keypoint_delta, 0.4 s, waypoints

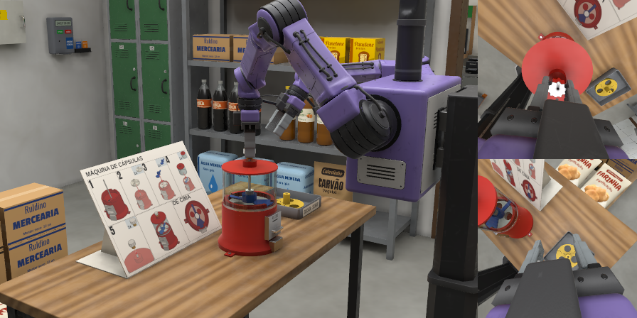R 116 374 1861, -55 82 -19, -32 0 95, 60. L 30 382 1584, 0 100 0, 0 0 100, 33. Base. Camera 1420, 0 25 97, 100 0 0

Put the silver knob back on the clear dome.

R500499499 L500502500508500465492500535 B501500500
